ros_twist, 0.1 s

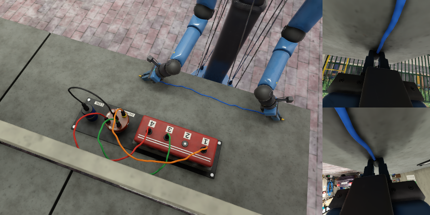R 341 -424 18, -2 -68 -74, 100 -3 0, 16. L 356 308 18, 2 67 -74, -100 3 0, 16. Base. Camera 929 -177 1007, -40 -10 -91, -30 95 3

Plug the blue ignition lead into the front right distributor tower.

right_twist: {linear: {x: -0.002, y: -0.004, z: 0.025}, angular: {x: 0.02, y: -0.05, z: -0.04}}
right_gripper: {position: 0.000}
left_twist: {linear: {x: -0.001, y: -0.008, z: 0.025}, angular: {x: -0.05, y: -0.03, z: 0.05}}
left_gripper: {position: 0.000}
cmd_vel: {linear: {x: 0.000, y: 0.000}, angular: {z: 0.00}}
